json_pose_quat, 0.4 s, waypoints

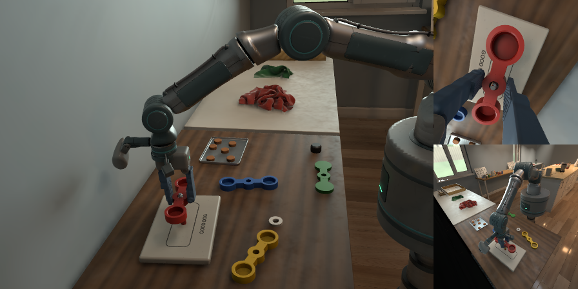R 694 282 107, -2 -4 -100, 97 25 -3, 41. Base. Camera 233 1086 725, 33 -83 -45, -94 -35 -6
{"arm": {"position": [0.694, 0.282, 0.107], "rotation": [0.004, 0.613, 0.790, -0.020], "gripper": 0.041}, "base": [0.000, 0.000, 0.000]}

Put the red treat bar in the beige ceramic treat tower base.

{"arm": {"position": [0.693, 0.282, 0.052], "gripper": 0.031}}
